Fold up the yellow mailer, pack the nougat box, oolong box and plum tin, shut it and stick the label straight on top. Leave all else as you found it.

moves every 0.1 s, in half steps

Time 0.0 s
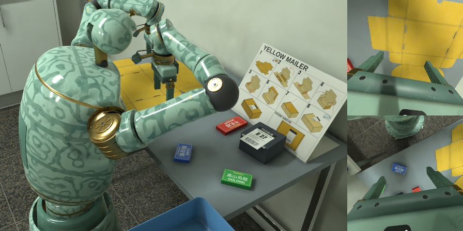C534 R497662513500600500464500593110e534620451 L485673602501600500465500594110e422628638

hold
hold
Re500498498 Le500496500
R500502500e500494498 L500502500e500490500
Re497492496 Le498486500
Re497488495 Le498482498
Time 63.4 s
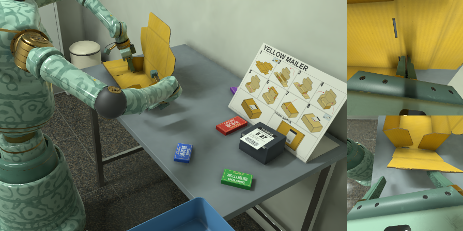C534 R483704565467571562575481563110e460644475 L458713659528596504480502598002e387625687

hold
L502500491502482502500
L505500485502462502500
L505502485502460500500
L503504487502470500500
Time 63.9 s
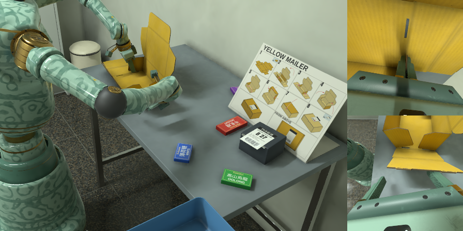C534 R483704565467571562575481563110e460644475 L459713657526596510461501592002e391624684

L501510494500484500500
L500516498
hold
L498516500
hold
hold
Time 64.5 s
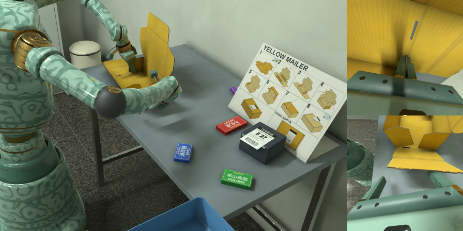C534 R483704565467571562575481563110e460644475 L459713656527595513454501589002e392624682

R484482512500504500500
R466464521 L498518500
R449450529502502500500
R440444535502498498500
R434444544502496498500
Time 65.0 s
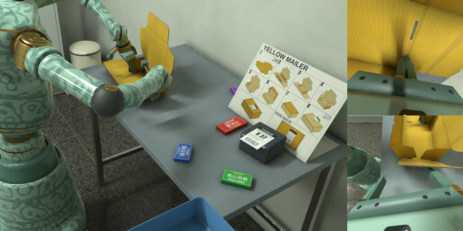C534 R474694571469571563576479561110e459641472 L459713656527595513454501589002e392624683

R431452553504496497500
R439474560507498492500
R448496562512498487500
R459518560516498480500
R470532553519500476500
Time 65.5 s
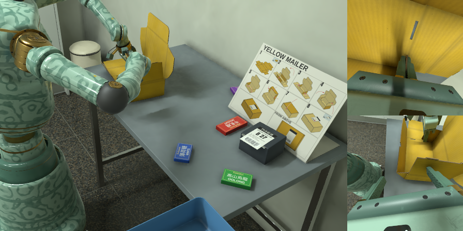C534 R459690586475569568572467561110e462642477 L459713656527595513454500589002e393624682

R480540543521502475500
R488540531518504478500
R495528515512502487500
R499514504503500495500
hold
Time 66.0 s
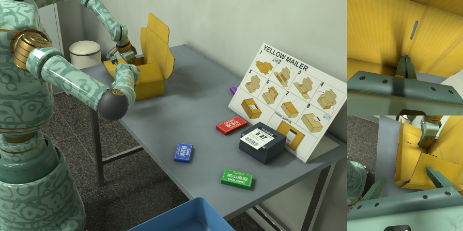C534 R455696593487562577567448553110e461648479 L459713656527595513454500589002e392624682

hold
R521504512498500500460e511494514
R540500524498502500500
R542502526
R533504520494500501500
